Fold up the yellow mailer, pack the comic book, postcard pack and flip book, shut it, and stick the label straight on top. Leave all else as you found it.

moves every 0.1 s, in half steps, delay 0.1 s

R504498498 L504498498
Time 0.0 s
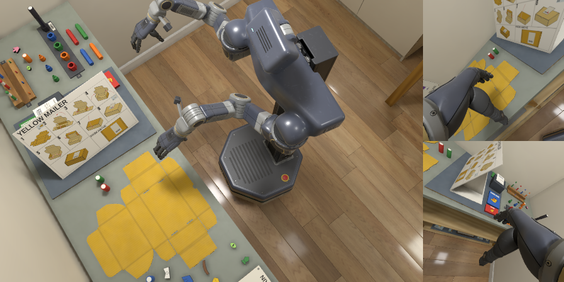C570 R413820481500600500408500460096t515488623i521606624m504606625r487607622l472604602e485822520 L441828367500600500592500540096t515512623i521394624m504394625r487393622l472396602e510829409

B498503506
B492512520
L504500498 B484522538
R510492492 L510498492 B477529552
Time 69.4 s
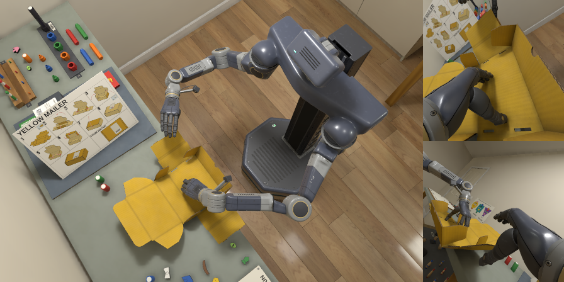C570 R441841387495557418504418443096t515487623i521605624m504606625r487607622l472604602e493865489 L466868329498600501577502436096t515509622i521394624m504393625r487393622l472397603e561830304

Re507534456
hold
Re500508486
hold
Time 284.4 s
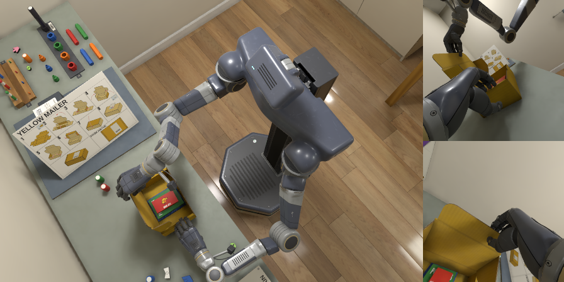C570 R411805312468593480421462451010t515536623i521561625m504562625r488559621l473561609e439818395 L457856291463576554542565437042t515481624i521424625m504423625r487425621l473423610e550845280

Rt500498500i500502500m500501500r500498500
Rt501507498i500498499m500500499 Li500503500m500506500
Rt502515494i500494497m500498498
Rt502518493i500491497m500496498
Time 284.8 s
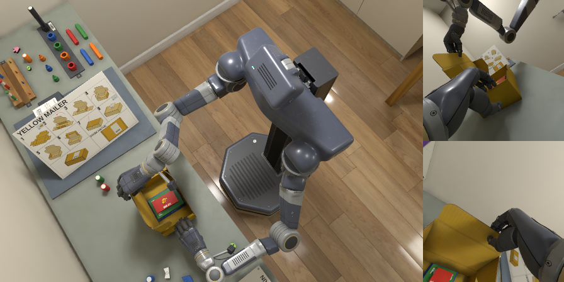C570 R411805312468593480421462451005t516538623i521558624m504559625r488557621l473560609e439818395 L457855291463576554542566437041t515481624i521425626m504424626r487425621l473423610e550845280

Rt502517493i500492497m500496498r500498499 Li500503499m501506499
Rm500497499r500497499
R504498504496502502500 Lm501507499
R510498508492502510500 L502508504498502496500
R514500512488500520500i499493498e496524524 Lm500507499
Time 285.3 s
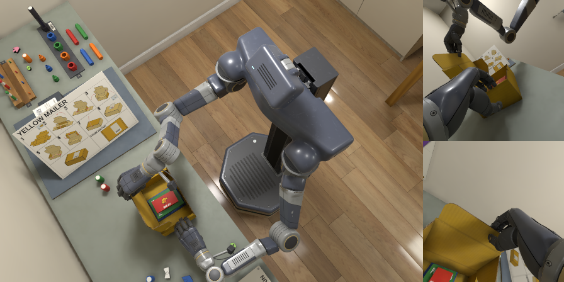C570 R411805313468592480421462452000t516541622i521555623m504556624r487557621l473561609e439819395 L457855291462575554542566437040t515481624i521426625m504424625r487425621l473423610e550845280

R518502516482500526500m500497499e497536534
R522506518480502530500l500497499e501546536
R522508518480502532500t502516494
R520512516480500532500i500492497r501497499 Li500502500
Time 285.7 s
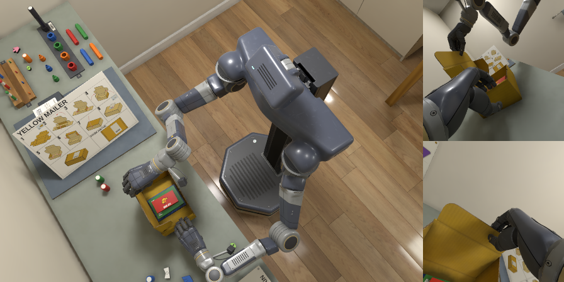C570 R415805315451582470430443457000t516541622i521555624m504556624r487557621l472562609e438826401 L457855291463576554542566437040t515481624i521426625m504425625r487425621l473423610e550845280

R518518514480500530500 Lm501507499
R516524514478502530500l501496499 Lm501508499
R514530512478502530500e519550542
R510536508480502530500t501515494m500496499
